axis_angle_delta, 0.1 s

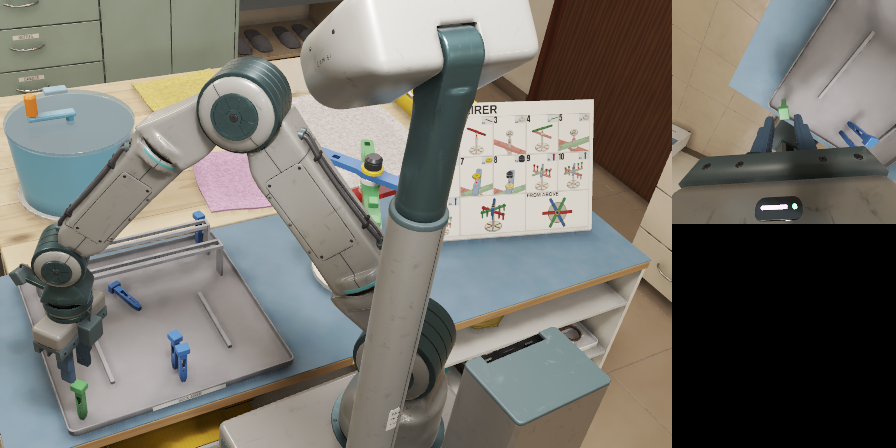R 382 359 946, 1 1 -100, 60 -80 0, 28. Base. Camera -497 534 1901, 65 -46 -60, -51 -85 10

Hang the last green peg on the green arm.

position: 0.0 0.0 -2.2; rotation: 0.04 -0.04 1.00 1.3
base: 0.0 0.0 0.0
